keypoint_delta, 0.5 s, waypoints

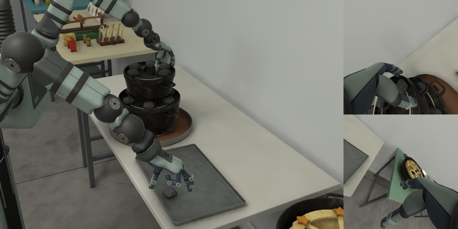R -2 654 852, 0 100 -1, 100 0 -2, 81, tips 12 -10 103, 20 88 105, 5 89 105, -9 34 56. L -29 593 1571, 1 100 1, -72 1 -69, 68, tips 12 1 104, 20 -79 105, 5 -80 105, -8 -34 54. Base. Camera 1675, 0 46 89, 100 0 0

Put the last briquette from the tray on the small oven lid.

R501500501504501499495501499t500500500i500501500m500500500r500500499 L509559363473500544528500456t500500500i500500500m500500500r500501502 B500500500
